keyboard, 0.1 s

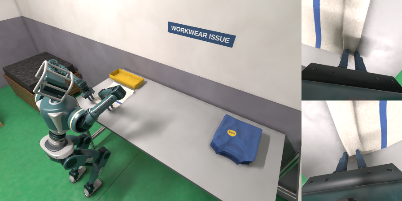R -366 1100 1150, 13 98 17, 58 -22 79, 25. L -577 1101 1285, 14 97 19, -56 23 -80, 19. Base. Camera 1923, 0 66 75, 100 0 0

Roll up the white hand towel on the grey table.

R> x3 L> x1
